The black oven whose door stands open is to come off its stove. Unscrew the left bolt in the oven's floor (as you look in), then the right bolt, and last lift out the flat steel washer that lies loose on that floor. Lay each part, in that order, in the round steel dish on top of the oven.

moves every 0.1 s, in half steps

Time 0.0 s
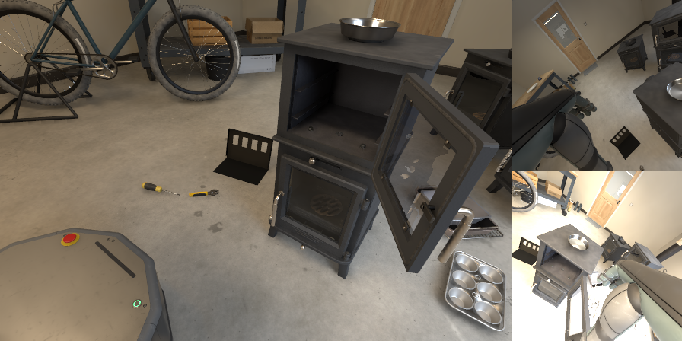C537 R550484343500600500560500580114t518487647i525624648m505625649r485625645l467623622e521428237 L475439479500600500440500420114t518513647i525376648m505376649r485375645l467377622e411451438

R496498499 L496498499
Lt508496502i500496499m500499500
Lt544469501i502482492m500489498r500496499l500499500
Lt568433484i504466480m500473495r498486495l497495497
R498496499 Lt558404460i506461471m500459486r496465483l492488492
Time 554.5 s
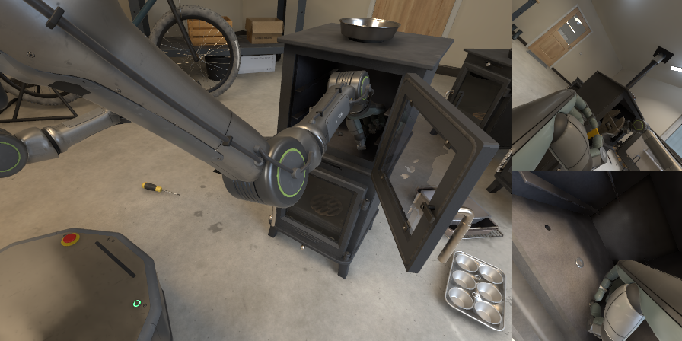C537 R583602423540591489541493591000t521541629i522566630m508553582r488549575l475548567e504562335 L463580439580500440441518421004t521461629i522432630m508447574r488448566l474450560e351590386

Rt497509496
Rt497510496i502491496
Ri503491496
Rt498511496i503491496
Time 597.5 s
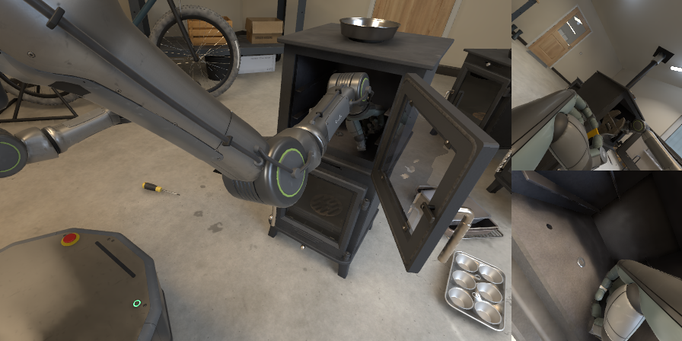C537 R583603423540591489541494591001t520541628i522568630m508552578r489548570l475548564e504562335 L463580440580500440441518421004t520461629i522432631m508447574r488448566l474450560e351590386

hold
Rt501507497m500501498r499501498l500501498
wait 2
Rt501503498i501497498m500499502r500499502l500499501
Rt500497500i500504500m500499503r500499503l500499503
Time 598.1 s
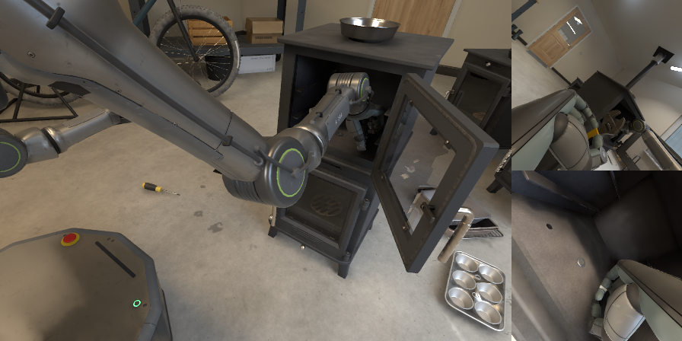C537 R583603422540591489541494591002t521541628i522568630m508552577r488548569l474548562e504562335 L463580440580500440441518421004t520461629i522432631m508447574r488448566l474450560e351590386

Rt500496500i500505500m500499504r500499504
Rm500500503r500500503l501499503
Rt501498500i499502500m500500503r500500503
hold
Rt501500500i500499500m500500502l501500501
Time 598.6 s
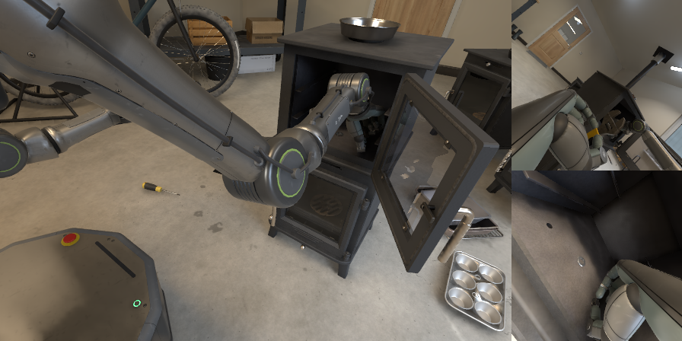C537 R583603422540591489541494591008t522537628i521573630m508552581r488548573l475547566e504562335 L463580439580500440441518421004t520461629i522432631m508447574r488448566l474450560e351590386

Rt501504499i501496499m500500502r500500501
Rt500509498i501491498r500500501l500500501
Rt501511497i502489497r500500501l500500501
Rt498508498i501491497m500500501r500500501
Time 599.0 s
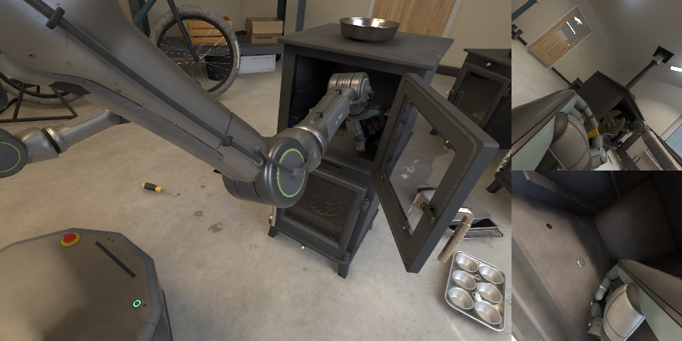C537 R583603422540591489541494591001t522541628i522568630m508552583r488548575l475547567e504562335 L463580439580500440441518421004t520461629i522432631m508447574r488448566l474450560e351590386

Rr500500501
Rt497509497i502491496l501500501
Rt497509496
Rt497510496i504490496r500500501
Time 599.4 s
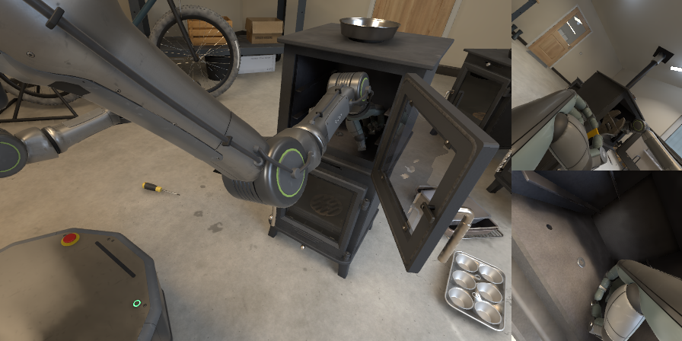C537 R583603423540591489541494591001t519541629i523567631m508552584r488548575l475547568e504562335 L463580440580500440441518421004t520461629i522432631m508447574r488448566l474450560e351590386

Rt497511496
Rt497512496i502490496m500500501
Ri500490496
Rt500512496
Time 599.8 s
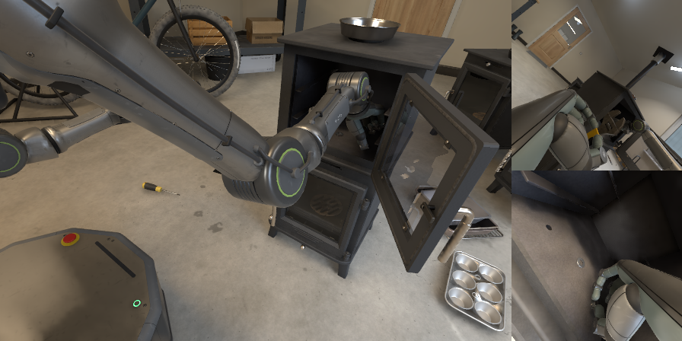C537 R583603423540591489541493591000t514543629i529564630m508552584r488548576l475547568e504562335 L463580439580500440441518421004t520461629i522432631m508447574r488448566l474450560e351590386

Rt496502499i503499500
Rt495500499i504503500
Rt495498499
Rt500496499i501506500
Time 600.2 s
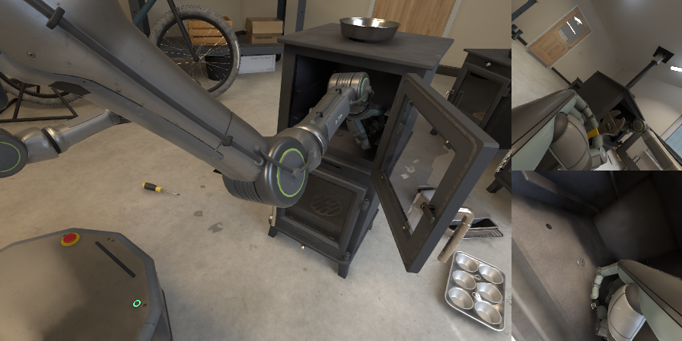C537 R583603422540591489541494591000t508542628i532565629m508552585r488548576l475547568e504562335 L463580440580500440441518421004t520461629i522432631m508447574r488448566l474450560e351590386

Rt506495499i496507501
Rt511495499i491507501
Rt511497500i490504501
Rt507500500i494499500
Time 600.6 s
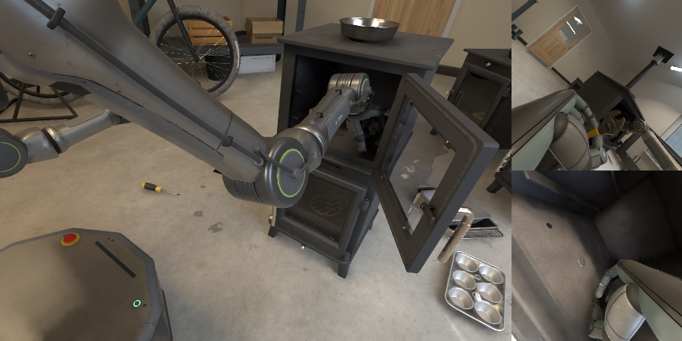C537 R583603422540591489541494591007t520537627i522572630m508552585r488548576l475547568e504562335 L463580440580500440441518421004t520461629i522432631m508447574r488448566l474450560e351590386

Rt503506499i499493498
Rt501510497i501489497
Rt499510498i502490497
hold
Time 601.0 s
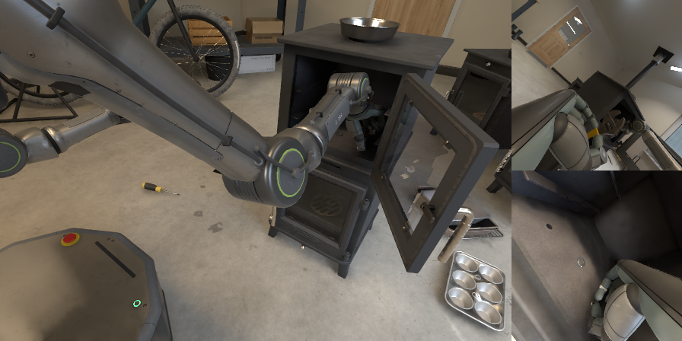C537 R583603422540591489541494591001t521541628i522568630m508552584r488548576l475547568e504562335 L463580439580500440441518421004t520461629i522432631m508447574r488448566l474450560e351590386

Rt498509497i502491496
Rt498509496
Rt497510496i503491496
Rt496511496i503490496
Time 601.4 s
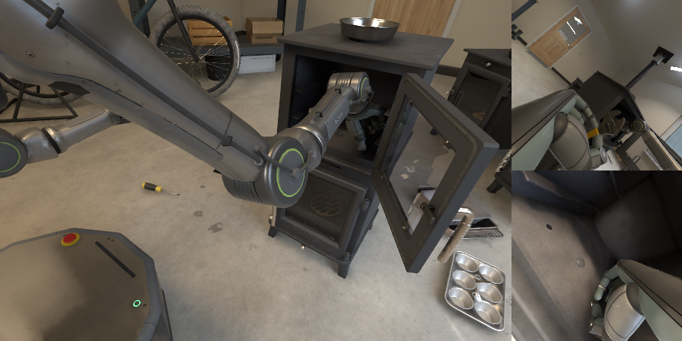C537 R583603423540591489541494591001t519541629i525567631m508552585r488548576l475547568e504562335 L463580439580500440441518421004t520461629i522432631m508447574r488448566l474450560e351590386

hold
Rt498512496i501490496
Ri500490496
Rt496503499i503498500
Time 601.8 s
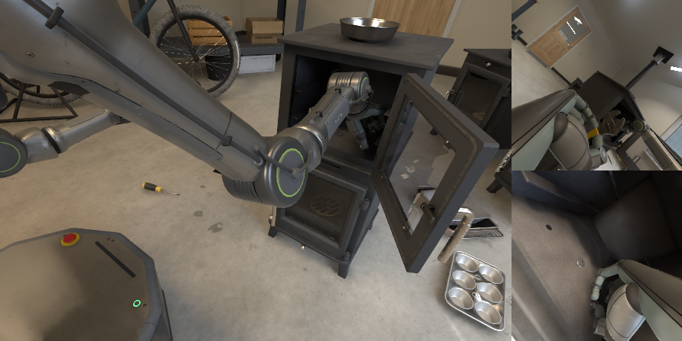C537 R583603423540591489541493591000t513543629i530563630m508552585r488548576l475547568e504562335 L463580439580500440441518421004t520461629i522432631m508447574r488448566l474450560e351590386

Rt495501499i503501500
Rt494499499i503504500
Rt498497499i502505500
Rt504495499i498507501
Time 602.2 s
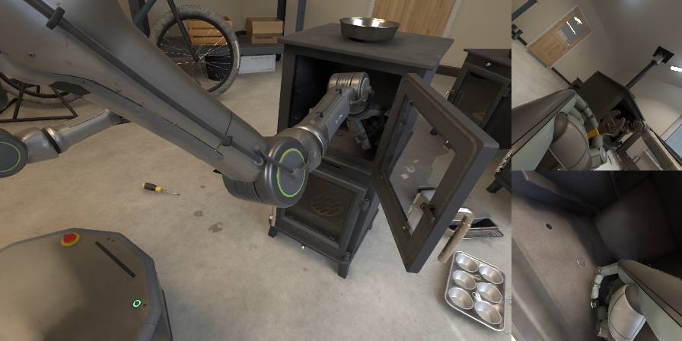C537 R583603422540591489541494591000t508542628i532566629m508552585r488548576l475547568e504562335 L463580440580500440441518421004t520461629i522432631m508447574r488448566l474450560e351590386

Rt510495499i492507501
Rt512496500i489505501
Rt509498500i493501500
Rt504503499i497495499
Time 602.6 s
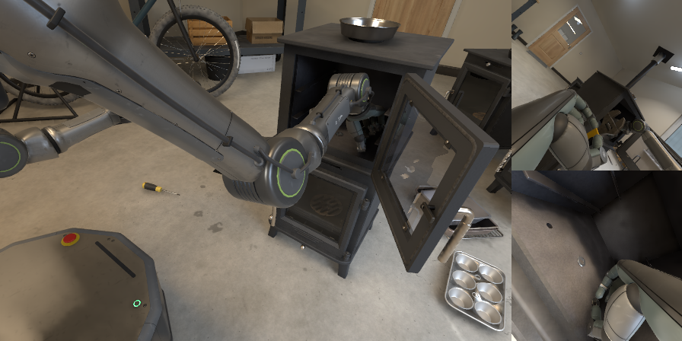C537 R583603422540591489541494591006t521537627i522571630m508552584r488548576l475547568e504562335 L463580440580500440441518421004t520461629i522432631m508447574r488448566l474450560e351590386

Rt502509498i501491498
Rt501511497i502489497
Rt499508498
Rt498509497
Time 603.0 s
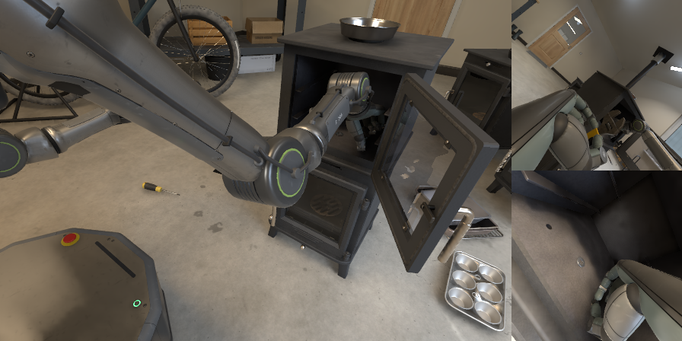C537 R583603422540591489541494591001t522541628i522568631m508552585r488548576l475547568e504562335 L463580439580500440441518421004t520461629i522432631m508447574r488448566l474450560e351590386

Rt497509497i502491496
Rt497510496
Rt497510496i503490495
Rt496511496
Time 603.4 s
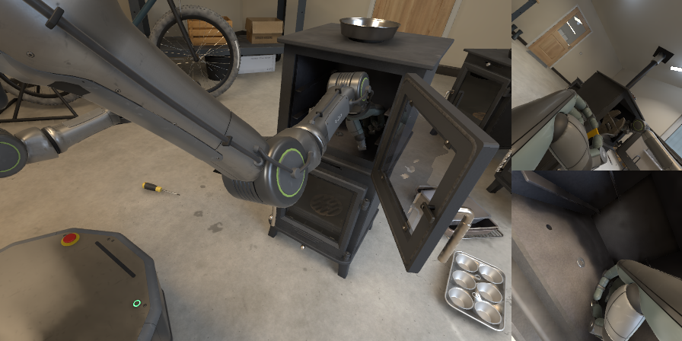C537 R583603423540591489541493591000t518541629i526567631m508552585r488548576l475547568e504562335 L463580440580500440441518421004t520461629i522432631m508447574r488448566l474450560e351590386

Rt497512496i502490496
Rt498512496i500490496
R501500498
Rt496502499i502500500
